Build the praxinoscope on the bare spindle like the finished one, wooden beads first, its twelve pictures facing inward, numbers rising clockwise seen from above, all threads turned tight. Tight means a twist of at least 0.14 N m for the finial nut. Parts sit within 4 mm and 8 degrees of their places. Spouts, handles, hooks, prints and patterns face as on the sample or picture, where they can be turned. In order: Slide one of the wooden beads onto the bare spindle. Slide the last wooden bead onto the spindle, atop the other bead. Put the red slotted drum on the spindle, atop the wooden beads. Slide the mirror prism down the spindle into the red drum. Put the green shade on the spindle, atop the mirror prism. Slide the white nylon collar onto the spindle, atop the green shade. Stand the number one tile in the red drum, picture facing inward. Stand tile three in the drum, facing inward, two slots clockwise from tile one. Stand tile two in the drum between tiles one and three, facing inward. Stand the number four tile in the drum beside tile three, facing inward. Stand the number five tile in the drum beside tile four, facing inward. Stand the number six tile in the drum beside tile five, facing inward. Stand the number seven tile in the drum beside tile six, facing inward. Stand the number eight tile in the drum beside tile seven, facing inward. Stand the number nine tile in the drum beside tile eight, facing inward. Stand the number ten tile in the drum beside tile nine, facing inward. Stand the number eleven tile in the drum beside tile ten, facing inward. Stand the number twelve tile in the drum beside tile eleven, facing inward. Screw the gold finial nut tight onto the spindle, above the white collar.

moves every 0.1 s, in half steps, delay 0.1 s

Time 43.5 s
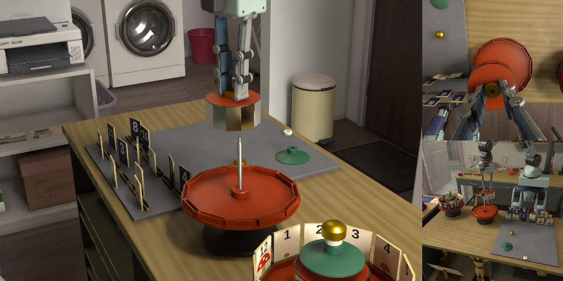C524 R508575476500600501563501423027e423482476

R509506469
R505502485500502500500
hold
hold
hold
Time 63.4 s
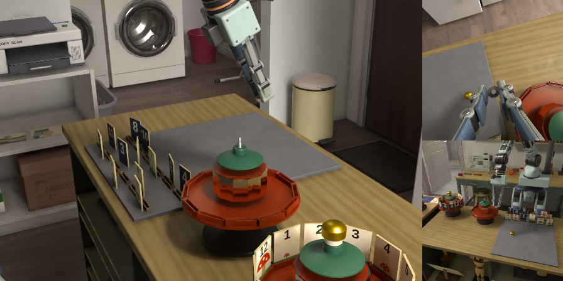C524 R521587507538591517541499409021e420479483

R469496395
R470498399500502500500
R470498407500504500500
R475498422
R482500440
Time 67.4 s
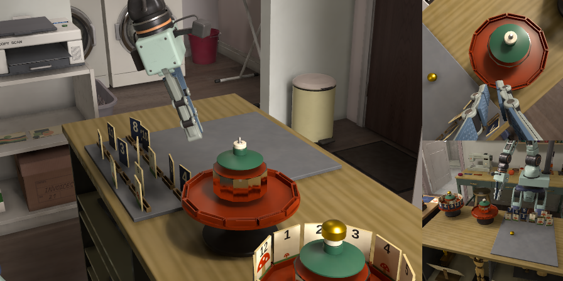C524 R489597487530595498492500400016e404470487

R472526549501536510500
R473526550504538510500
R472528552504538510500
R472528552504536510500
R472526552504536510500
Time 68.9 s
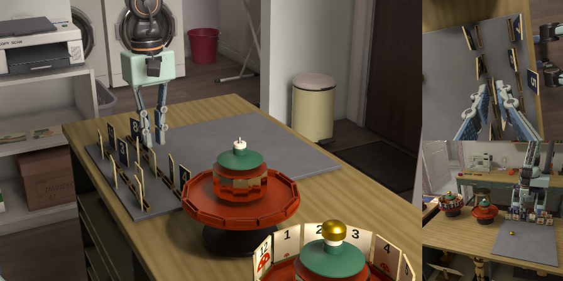C524 R467618528501600497412500453016e413479515

R490508518504514502500
R496504510503506500500
hold
hold
hold
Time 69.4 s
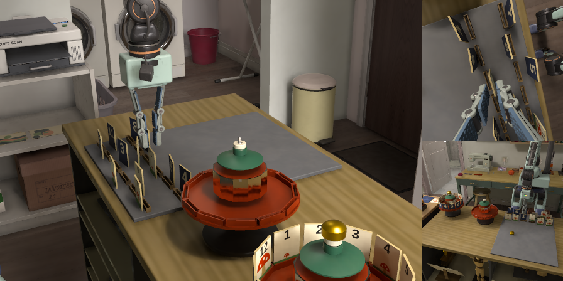C524 R465620531500600500408500461016e414480517

R500514500
R501528501
R503534500
R500530500
R500524500
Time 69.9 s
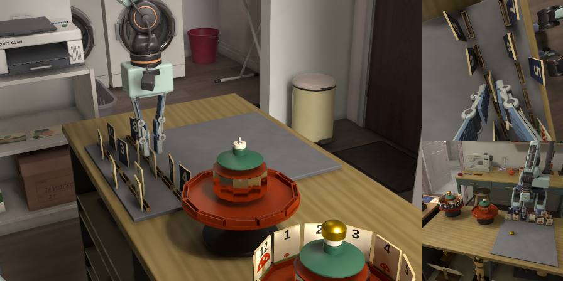C524 R466626531500600500408500461016e417483518

R500518500
R500510500
hold
hold
R500500500500500500484
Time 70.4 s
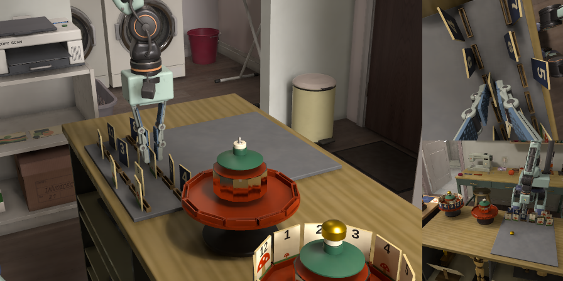C524 R465629531500600500408500461016e419485519

hold
hold
hold
hold
hold
R500484500e495490489
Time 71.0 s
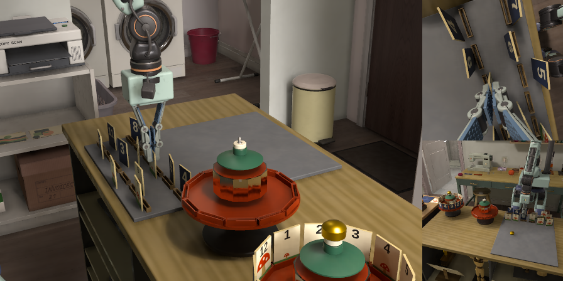C524 R465629531500600500408500461002e419485519

R501464499
R507440493500498500500
R510428488500494500500
R515440483500482500500
R518462478500468500500
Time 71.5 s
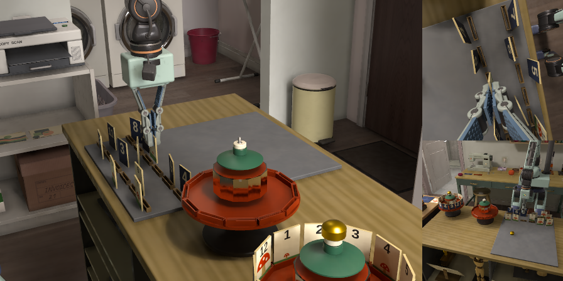C524 R467618530500600500409500459002e413479515

R520478478499462501500
R520482478500462500500
R520484475500462500500
R519486476501464501500
R520486475500462500500
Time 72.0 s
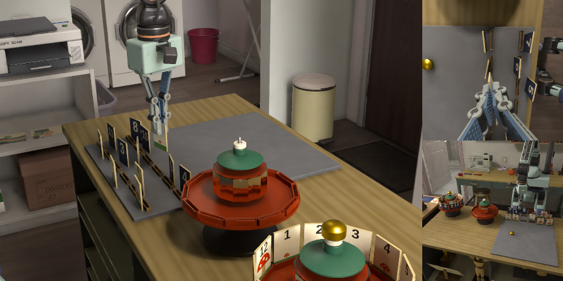C524 R472610524500600500428500431002e413477508

R520488475500462500500
R523488475500462500500
R522490476500462500500
R520490475500464500500
R522490474500462500500
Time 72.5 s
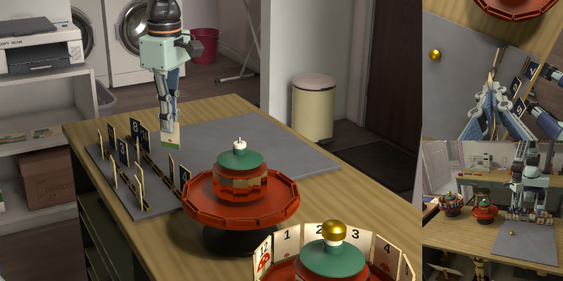C524 R478607517500600500456500410002e415477502

R522492474500462500500
R522492474500462500500
R522494474500462500500
R522496474501462499500
R522498474500462500500
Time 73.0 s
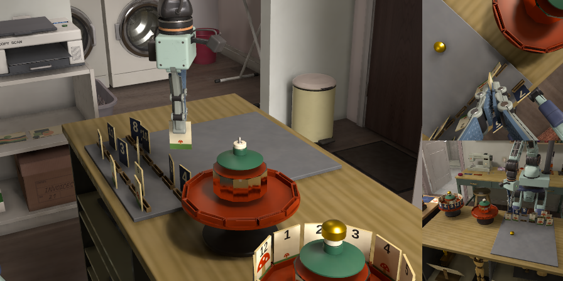C524 R483604510500600500491500400002e418478496

R522498474500462500500
R523498475500464500500
R523500472500462500500
R522502474500462500500
R523502472501466499500
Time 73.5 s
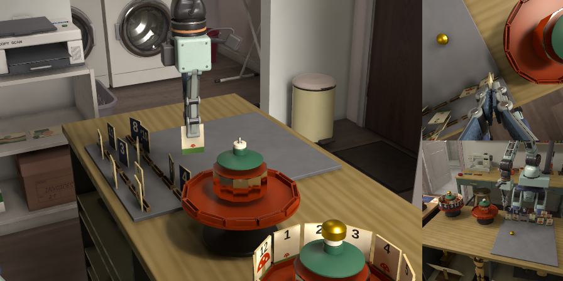C524 R490604503500600500527500404002e421480491

R531502465501474499500
R535502458500482500500
R531504463500490500500
R522502474
R512500486
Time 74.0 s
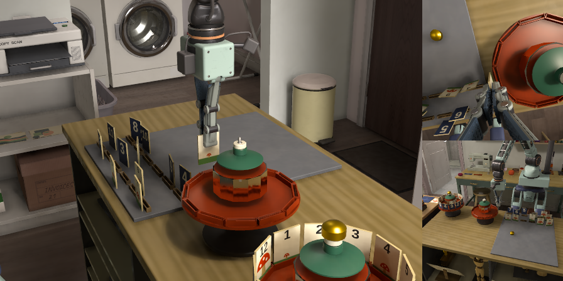C524 R497605493500600500547500412002e426484485

hold
hold
hold
hold
R501506501
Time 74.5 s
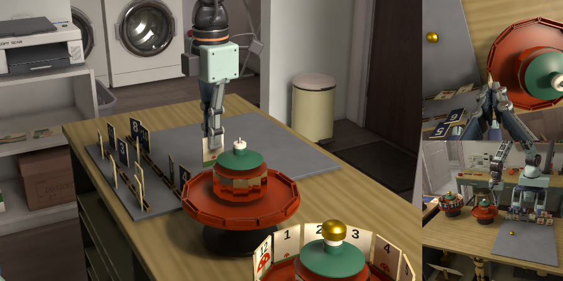C524 R499605491500600500547500412002e427485484

R500510503499500499500
R500512503
R501512501
R500512500
R500512500
